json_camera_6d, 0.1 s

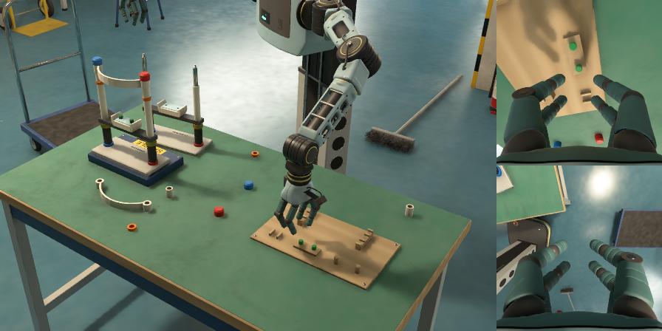R -428 -549 2293, 0 85 52, -71 -37 60, 29, tips 18 -23 131, 19 23 131, -19 23 131, -19 -22 131. L 127 149 1606, 0 85 53, -77 34 -54, 39, tips 18 27 131, 19 -27 131, -19 -27 131, -19 27 131. Base. Camera 1787, 0 -85 -52
{"right": {"position": [-0.428, -0.549, 2.293], "rotation": [-0.704, 0.372, -0.605, -0.710, -0.370, 0.599], "gripper": 0.029, "thumb": [0.018, -0.023, 0.131], "index": [0.019, 0.023, 0.131], "middle": [-0.019, 0.023, 0.131], "ring": [-0.019, -0.022, 0.131]}, "left": {"position": [0.127, 0.149, 1.606], "rotation": [0.639, 0.410, -0.651, -0.769, 0.337, -0.543], "gripper": 0.039, "thumb": [0.018, 0.027, 0.131], "index": [0.019, -0.027, 0.131], "middle": [-0.019, -0.027, 0.131], "ring": [-0.019, 0.027, 0.131]}, "base": [0.000, 0.000, 0.000]}

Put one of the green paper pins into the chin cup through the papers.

{"right": {"position": [-0.429, -0.549, 2.293], "rotation": [-0.704, 0.373, -0.605, -0.710, -0.368, 0.600], "gripper": 0.030, "thumb": [0.018, -0.023, 0.131], "index": [0.019, 0.023, 0.131], "middle": [-0.019, 0.023, 0.131], "ring": [-0.019, -0.023, 0.131]}, "left": {"position": [0.128, 0.154, 1.608], "rotation": [0.639, 0.399, -0.657, -0.769, 0.332, -0.546], "gripper": 0.038, "thumb": [0.018, 0.028, 0.131], "index": [0.019, -0.027, 0.131], "middle": [-0.019, -0.026, 0.130], "ring": [-0.019, 0.027, 0.131]}, "base": [0.000, 0.000, 0.000]}
